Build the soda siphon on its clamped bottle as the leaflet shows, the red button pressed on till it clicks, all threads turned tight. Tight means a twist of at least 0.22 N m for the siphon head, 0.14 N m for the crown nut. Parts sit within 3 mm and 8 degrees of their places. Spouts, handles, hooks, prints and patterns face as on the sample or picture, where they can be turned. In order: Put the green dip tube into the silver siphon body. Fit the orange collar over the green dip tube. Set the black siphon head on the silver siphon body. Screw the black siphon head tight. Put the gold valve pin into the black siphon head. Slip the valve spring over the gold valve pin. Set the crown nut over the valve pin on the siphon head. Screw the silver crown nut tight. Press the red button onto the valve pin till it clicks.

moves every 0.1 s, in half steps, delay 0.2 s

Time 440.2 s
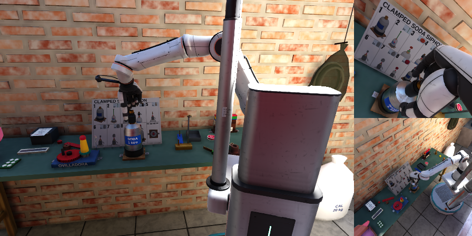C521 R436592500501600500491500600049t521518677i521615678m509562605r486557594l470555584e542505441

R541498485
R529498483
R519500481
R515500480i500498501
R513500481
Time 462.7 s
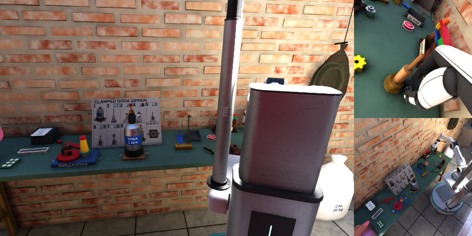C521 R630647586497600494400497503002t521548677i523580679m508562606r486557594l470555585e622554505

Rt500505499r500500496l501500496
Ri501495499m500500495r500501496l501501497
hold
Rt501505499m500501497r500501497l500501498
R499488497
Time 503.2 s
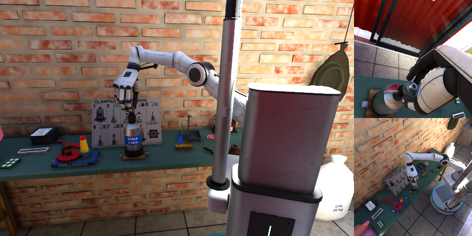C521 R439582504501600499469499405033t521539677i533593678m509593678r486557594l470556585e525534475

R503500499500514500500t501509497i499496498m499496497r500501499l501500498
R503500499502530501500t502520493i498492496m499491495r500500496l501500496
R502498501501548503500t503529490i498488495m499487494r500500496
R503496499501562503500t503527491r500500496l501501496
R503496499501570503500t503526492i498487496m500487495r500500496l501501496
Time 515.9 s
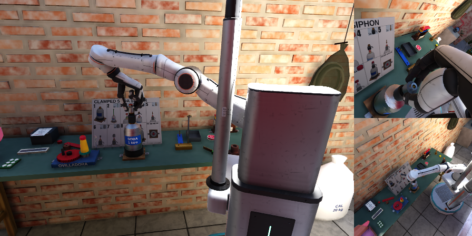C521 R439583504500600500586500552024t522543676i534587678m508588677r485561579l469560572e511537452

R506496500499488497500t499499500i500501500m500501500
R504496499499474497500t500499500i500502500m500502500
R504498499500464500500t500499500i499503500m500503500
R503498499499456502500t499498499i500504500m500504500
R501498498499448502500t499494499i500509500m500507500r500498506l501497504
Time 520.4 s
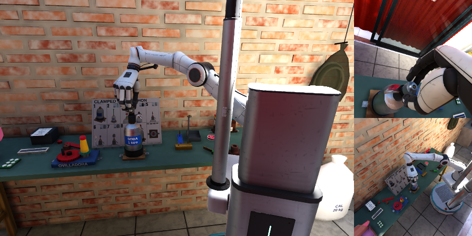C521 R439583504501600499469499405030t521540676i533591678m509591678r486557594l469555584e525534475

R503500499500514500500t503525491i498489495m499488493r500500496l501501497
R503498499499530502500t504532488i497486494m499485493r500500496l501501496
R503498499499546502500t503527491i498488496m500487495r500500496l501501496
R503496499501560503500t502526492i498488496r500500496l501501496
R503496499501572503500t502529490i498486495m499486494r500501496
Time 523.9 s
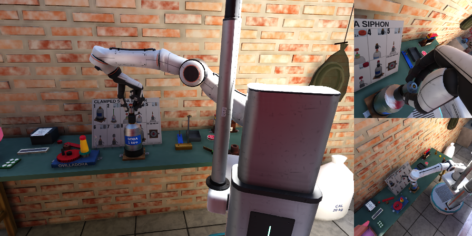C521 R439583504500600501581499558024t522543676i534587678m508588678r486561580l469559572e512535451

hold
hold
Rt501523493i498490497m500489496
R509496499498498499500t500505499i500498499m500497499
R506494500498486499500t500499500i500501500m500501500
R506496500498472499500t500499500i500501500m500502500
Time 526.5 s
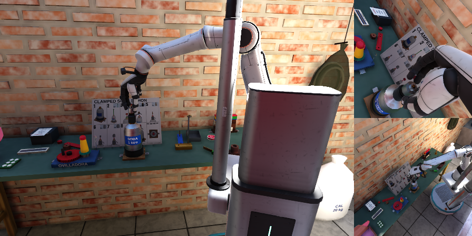C521 R439583504501600500433501574043t522534677i534598678m508599678r486557594l470555584e558499441

R503498499500504500500t500504500i500495500m500497500
R502498501500506500500t501508497i499498498m499499498r500501498l500500499
R502500501500510500500t502522492i498492497m499492495r500500496l500501497
R502498501500518500500t504535486i498486494m499485492r500500496l501501496
R502496501500528500500i498486495m500486494r500500496l501501496
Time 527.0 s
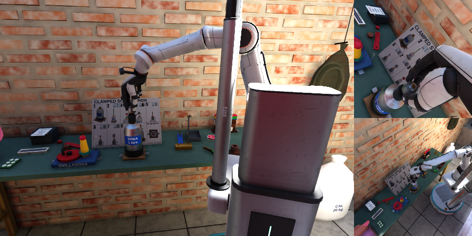C521 R439584504501600499437501578027t521542677i534590678m509590678r486557594l470555584e557499441

R501496503500534500500t504534488i498483495m500484494r500500496l501501497
R501496503500538500500r500500496l501501497
R501496503500538500500t504534487i497484495r500501496l500501497
R501496503501538498500r500501496l500501497
R501496503501530498500
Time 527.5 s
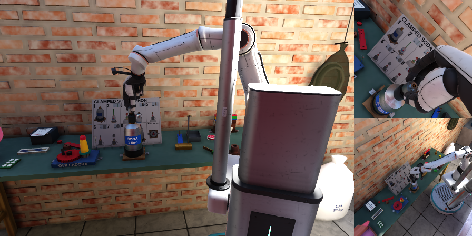C521 R439584504501600499459501591023t520544676i534588677m509589677r486557587l470557578e553500441

Rt507535487r500501496l500501497
R504496501500504500500
hold
Rt509535487r499502498l500501498
R503496503500510500500
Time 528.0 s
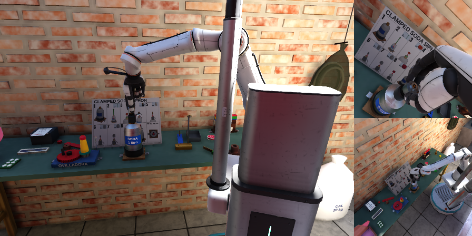C521 R439584503501600499478501598023t518544676i534588677m509590677r486558582l469559574e549502441

R503496503500524500500
R503496503500526500500
R503496503500516500500
Rt510535487r500501499
hold
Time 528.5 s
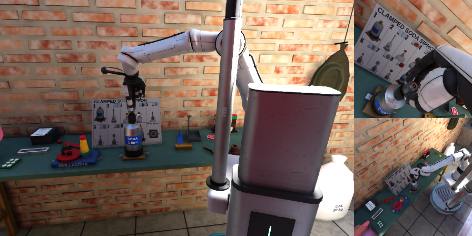C521 R439584504500600500490500600023t519544676i534588677m509590677r486560580l469560572e546503441

hold
R503496503500518500500
R503496503500530500500
R504496501500522500500
Rt513535487m498482492
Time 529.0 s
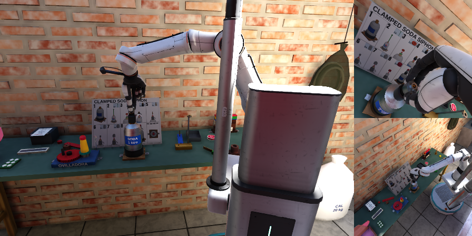C521 R439584504500600500496500600023t518544676i534588677m510590677r486561579l469560572e544504442

hold
R506496502498504499500t515535487
hold
hold
R505496504500526500500t515535487
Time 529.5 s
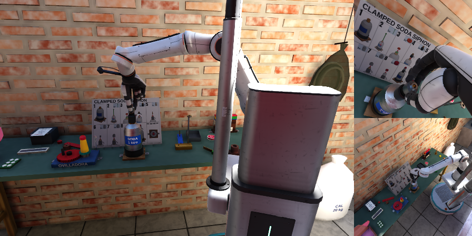C521 R439584503500600499505501600023t517544676i534587677m508590677r486561579l469560572e542506442

R505496504500544500500
R501498503501534498500t516536486i496483494m500486494
R501498503501514498500
hold
hold
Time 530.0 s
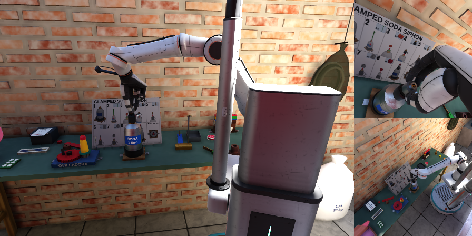C521 R439584504501600500524500597022t516544676i534588677m508587676r486561579l469560572e536509443

R503498503500526500500
R503498503500544500500
R503498503500534500500
hold
Rm500482493
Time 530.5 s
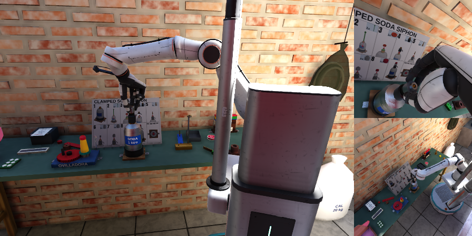C521 R439583504500600500540500592023t521544676i534587677m508589677r486561579l469560572e531513444

hold
R508498503498508499500
R507498504498526499500
R507498504500542500500
R506498502500534500500
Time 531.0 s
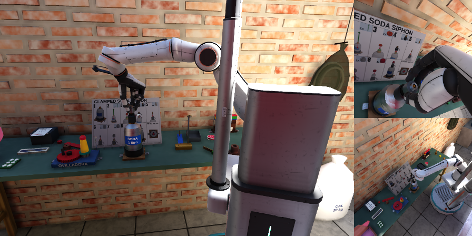C521 R439583504501600500544500590023t520544676i534587677m509590677r486561579l469560572e529515445

hold
Rt508535487i497487496m498481492
hold
Rt505527491i498491497m499486494
R509498499500502500500t502509498i499497499m500495499
R509498499500498500500t500499500i500501500m501500500
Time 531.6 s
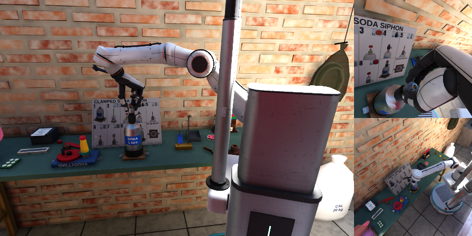C521 R438583504501600500560500580022t525544676i534585677m509590677r486561579l469560572e523521447

R509498499498482499500t500499500i500502500m501501500
R507498498498468499500t500499500i500502500m500502500
R505496498500460500500t499499500m500503500
R503498499500458500500t498496499i500505499m500506500r500499502l500499502
R503498499499456502500t497489499i500513500m500511500r500496505l501496504
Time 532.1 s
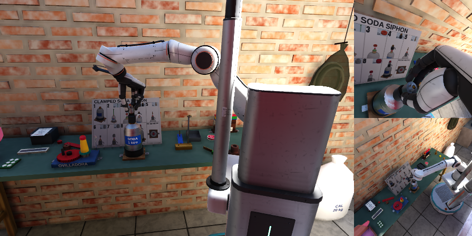C521 R439583504501600499549500587028t526540677i534588678m510591678r486561579l469560572e527516445

R504498499501460503500t496483499i499520500m500515500r500497509l500498506
R504496499501476503500t497487500m499512500r500499506l501498508
Ri500508500r500500504l501499506
R502500501500498500500r500500503l501499505
Rt500500501r500500503l501499503
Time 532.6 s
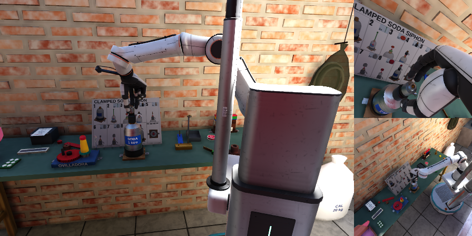C521 R439583504501600500516500599061t522525676i533608677m510607678r486557587l469557578e538508443

Rr500500503
Rr500500503l501500502
Rr500500503
R502498501l500500501
R501496503
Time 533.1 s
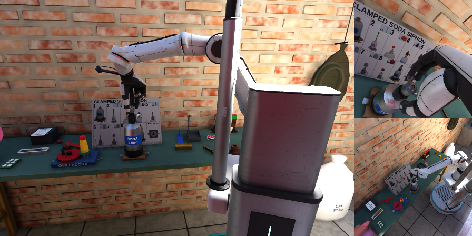C521 R439583504501600500515500599065t522524677i534609677m509610678r486557592l470555584e538508443

hold
hold
hold
R502488501
R503474499
R503452499
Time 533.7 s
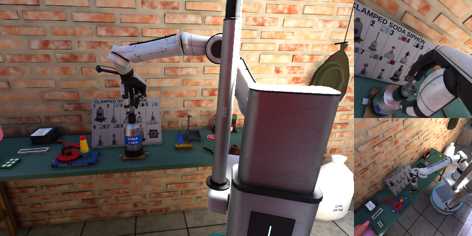C521 R439583504501600500516500599064t522524677i534609677m509610678r486557594l470555585e538508443

R503436499
R504424501
R504430501
R504446501
R503466499
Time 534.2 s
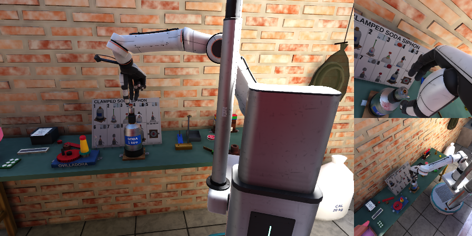C521 R439569504501600500516500599064t522524677i534609677m509610678r486557594l470555585e539507442

R503486499
hold
R502500501
hold
hold
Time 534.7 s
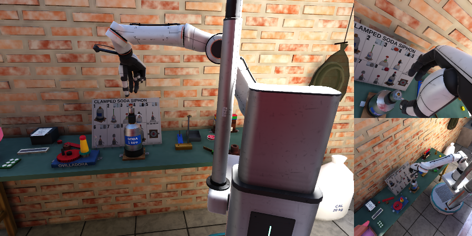C521 R439561504501600499516500599064t522524677i534609677m509610678r486557594l470555585e538508443

B498503500
B494509500
B490516500
B486522500
B483528500
B479534499
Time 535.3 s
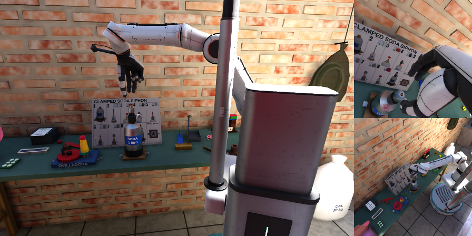C521 R435561503501600499515501599064t522524677i534609677m509610678r486557594l470555585e534508441

B476539499
B473544500
B470548500
B468552499
B466555499
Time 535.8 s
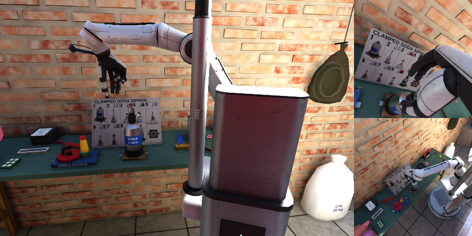C521 R414561497501600499516501599064t522524677i534609677m509610678r486557594l470555585e512508435

B465557500
B464559500
B463560499
B463560499
B462561499
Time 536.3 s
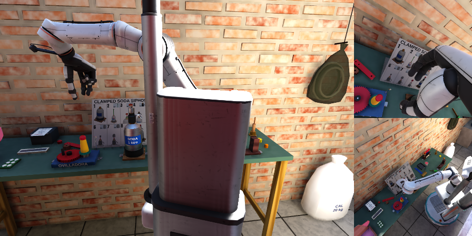C521 R380561486501600499516500599064t522524677i534609677m509610678r486557594l470555585e478508425

B463560500
B464558500
B466555500
B468552499
B470548499
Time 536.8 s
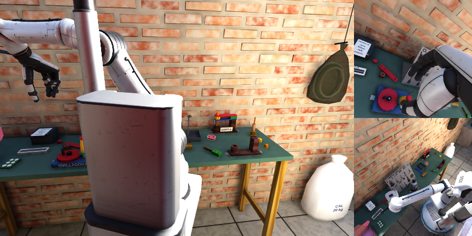C521 R343562475501600499516500599064t522524677i534609677m509610678r486557594l470555585e442508414

R504498501 B473545499
B476540500
B479534500
B482528500
B486523500
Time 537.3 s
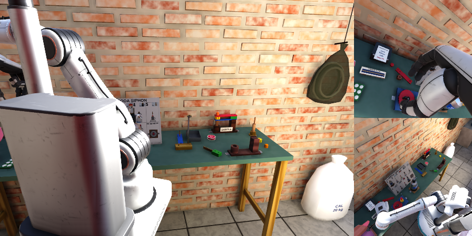C521 R314561467501600500516500599064t522524677i534609677m509610678r486557594l470555585e413508405

B490516500
B494509500
hold
hold
hold
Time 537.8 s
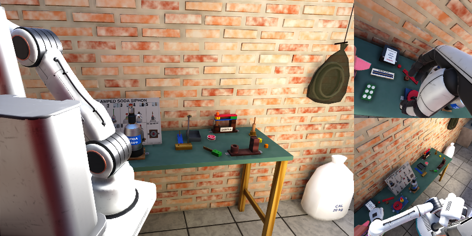C521 R302561463501600500516500599064t522524677i534609677m509610678r486557594l470555585e401508401

hold
R502498501t500499500
R503488503t500496500i500504501m500504500
R505482510
R509494530m500503500
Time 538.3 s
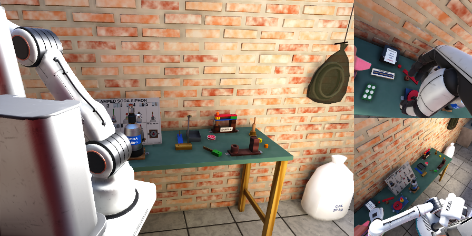C521 R302561464501600499516500599065t522523677i534609678m509610678r486557594l470555585e400508401

R511514554
R513538572
R514554577502500501500
R516564577
R514566577
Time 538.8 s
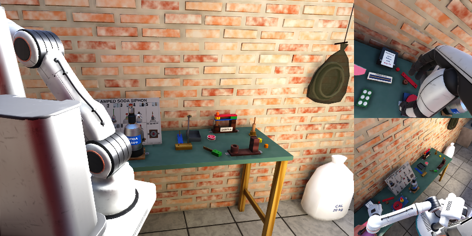C521 R304563474501600499516501599072t521520677i534613678m509613678r486557594l470555585e400509405

R516568577
R516566577
R514566577504500501500
R514566577
R514566577
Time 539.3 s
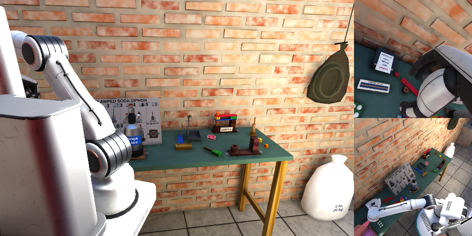C521 R308582495502600499516501599072t521520677i534613678m509613678r486557594l470555585e398512414

R516566577
R515566579
R514566577504500501500
R513568574
R513572572
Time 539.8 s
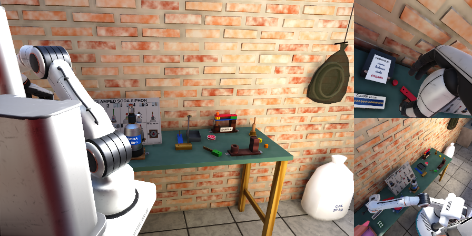C521 R311600517502600500516500599072t521520677i534613678m509613678r486557594l470555585e395520424

R511580561
R509584548
R506582532504500501500
R503570516
R502550505
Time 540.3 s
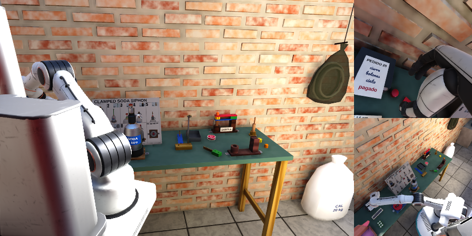C521 R315622535502600500516499599072t521520677i534613678m509613678r486557594l470555585e390533436

R502530501
R501512498
hold
hold
hold
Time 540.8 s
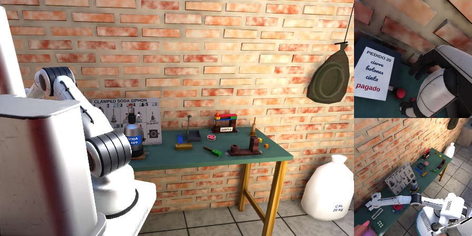C521 R315634537502600502516498599072t521520677i534613678m509613678r486557594l470555585e389537438

hold
hold
hold
R501496498
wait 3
R503508499t500507500i500494500m500495500
R503520499t500512500i500488500m500489500
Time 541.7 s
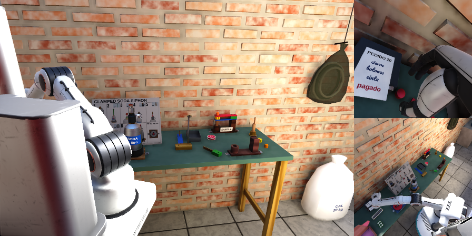C521 R315634537502600502516498599072t521520677i534613678m509613678r486557594l470555585e389537438

R503534499t500513500i500487500m500488500
R501540498t500511500i500487500m500488500
R501542498t500510500i500486500m500488500
R501538498t500510500i500486500m500488500
R503528499t500511499i500486499m500488500
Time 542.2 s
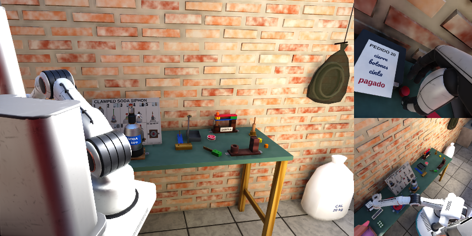C521 R315642537502600502516498599042t522534677i534597679m509599678r486557594l470555585e387540439

R503516499t500512499i500492499m500488500
R503506499t500507500i499498500m500495500
Rt500503499i499497499m500499499
Rt501510497i498494498m500496497r500500497l501501497
Rt502517494i498490497m500493496r500500496l501501496
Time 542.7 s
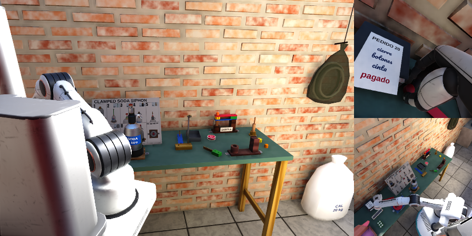C521 R315647537501600502516498599020t521544678i534584679m509586679r486557594l470555585e386543440

Rt502518494i498490497m499492496r500500496
Rt502519495i498489497m499491497r500500496l501501496
Rt502519495r500500496
R503502497r500501496l501501497
Rr500501496l500501497
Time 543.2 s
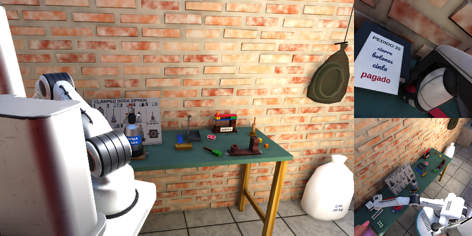C521 R315647537501600502516498599018t521545676i534583678m508585678r486557588l470557580e386543440

hold
R503504497500500500500r499501496l500501497
hold
Rt501519494r499501497l500501497
hold
